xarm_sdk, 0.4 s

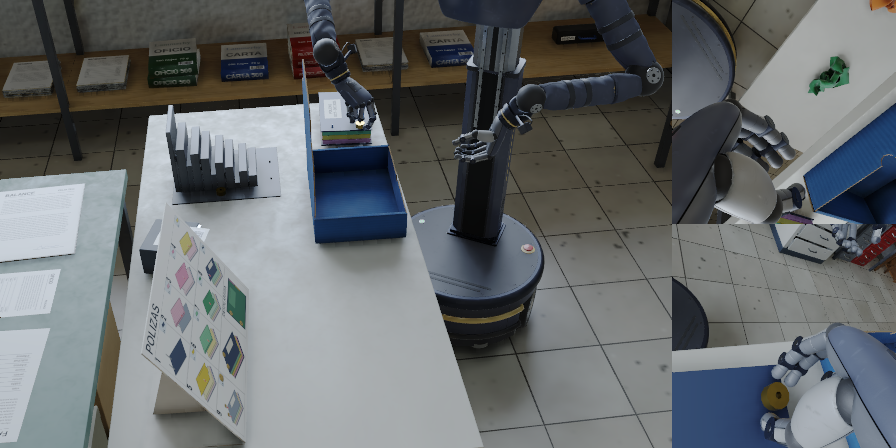R 293 -280 867, 0 -1 -100, 17 98 -1, 33, tips 15 22 124, 24 71 125, 6 71 125, -10 40 65, -21 38 58. L 390 41 915, 33 -92 -21, 7 -20 98, 24, tips 15 -28 124, 21 -66 125, 4 -66 125, -12 -67 122, -28 -69 109. Base. Camera 2092 494 2046, -71 -34 -62, -42 91 -2
right.set_servo_cartesian([292.6, -280.3, 866.6, -179.2, 0.3, 170.0])
right.set_gripper_position(295)
right.move_thumb(14.7, 22.4, 124.1)
right.move_index(23.6, 70.6, 125.5)
right.move_middle(6.5, 70.8, 125.3)
right.move_ring(-9.9, 40.0, 64.5)
right.move_little(-20.9, 38.4, 58.4)
left.set_servo_cartesian([389.7, 41.1, 915.4, 102.2, -0.1, 19.7])
left.set_gripper_position(210)
left.move_thumb(15.3, -27.6, 123.9)
left.move_index(20.8, -66.4, 125.1)
left.move_middle(3.9, -66.4, 125.3)
left.move_ring(-12.3, -66.6, 121.8)
left.move_little(-27.9, -69.2, 108.7)
base.move(0.0, 0.0, 0.0)

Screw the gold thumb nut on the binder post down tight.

right.set_servo_cartesian([292.4, -279.2, 868.8, -180.2, 0.0, 211.4])
right.set_gripper_position(203)
right.move_thumb(14.7, 26.5, 124.1)
right.move_index(23.6, 64.0, 125.5)
right.move_middle(6.5, 64.3, 125.3)
right.move_ring(-10.0, 40.1, 66.0)
right.move_little(-20.9, 39.3, 59.2)
left.set_servo_cartesian([389.4, 41.7, 915.6, 102.1, -0.1, 19.6])
left.set_gripper_position(212)
left.move_thumb(15.4, -27.4, 124.0)
left.move_index(20.7, -66.5, 125.1)
left.move_ring(-12.2, -66.6, 121.8)
left.move_little(-28.0, -69.2, 108.7)
base.move(-0.1, -0.1, 0.0)
